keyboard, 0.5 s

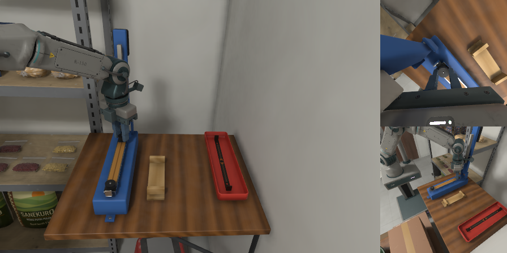R -190 486 707, 2 100 4, 85 1 -53, 25. Base. Camera 575, 4 53 85, 100 -7 0

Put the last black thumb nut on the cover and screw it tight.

> d1 r1 s1 q21 z12
